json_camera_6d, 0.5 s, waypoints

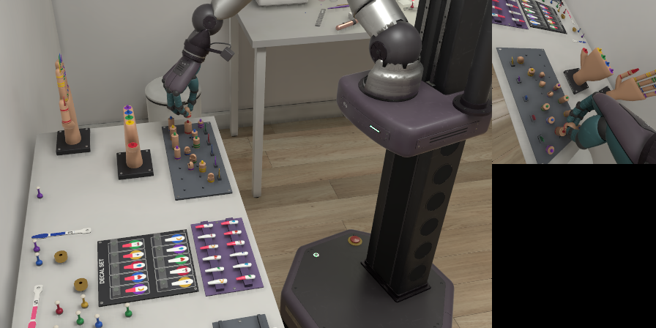R -154 -142 1531, 6 69 72, -73 52 -44, 6, tips 15 36 124, 23 56 125, 7 58 125, -11 43 56, -22 41 51. Base. Camera 1629, 1 -81 -58
{"arm": {"position": [-0.154, -0.142, 1.531], "rotation": [0.680, 0.498, -0.538, -0.731, 0.520, -0.442], "gripper": 0.006, "thumb": [0.015, 0.036, 0.124], "index": [0.023, 0.056, 0.125], "middle": [0.007, 0.058, 0.125], "ring": [-0.011, 0.043, 0.056], "little": [-0.022, 0.041, 0.051]}, "base": [0.000, 0.000, 0.000]}

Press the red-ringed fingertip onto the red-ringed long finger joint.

{"arm": {"position": [-0.141, -0.080, 1.463], "rotation": [0.729, 0.509, -0.457, -0.684, 0.531, -0.500], "gripper": 0.000, "thumb": [0.016, 0.045, 0.121], "index": [0.022, 0.052, 0.124], "middle": [0.006, 0.052, 0.122], "ring": [-0.011, 0.043, 0.056], "little": [-0.021, 0.042, 0.052]}, "base": [0.000, 0.000, 0.000]}
